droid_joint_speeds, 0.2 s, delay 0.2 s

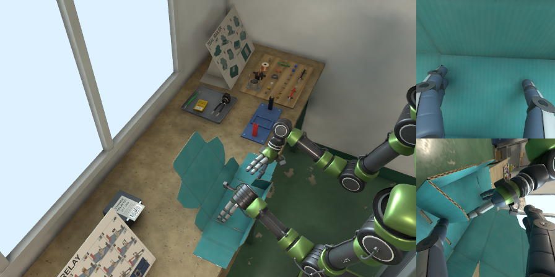R joints 5 10 99 29 -105 -74, 555 -86 909, 19 91 -37, 8 36 93, 126, tips 0 -76 145, 12 75 147, -12 74 147. L joints -15 11 93 32 -75 97, 602 36 819, 38 3 -92, 0 -100 -3, 126, tips 0 75 145, 12 -74 147, -12 -74 146. Torso joints 597. Base. Camera 249 865 2243, 32 -58 -75, -88 -48 0

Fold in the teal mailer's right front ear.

[0.02, 0.08, -0.02, -0.01, -0.07, 0.01, 0.00, 0.000, 0.000, 0.000, 0.000, 0.000, 0.000, 0.000, 0.000, 0.000, 0.00, 0.01, -0.01, 0.00, 0.00, 0.00, 0.07, 0.000, 0.000, 0.000, 0.000, 0.000, 0.000, 0.000, 0.000, 0.000, 0.000, 0.000, 0.000, 0.00]
